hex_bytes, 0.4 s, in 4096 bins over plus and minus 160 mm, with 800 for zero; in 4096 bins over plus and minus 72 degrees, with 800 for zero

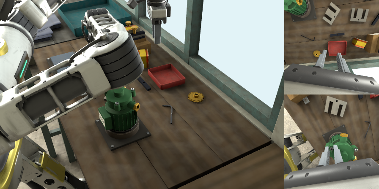R -125 519 733, 0 100 0, 97 0 24, 15. L 36 463 937, 0 100 0, -12 0 99, 34. Base. Camera 679, -2 60 80, 100 3 0

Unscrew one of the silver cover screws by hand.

8007FD805803805D9BDDD800800800800800800B1A800800800
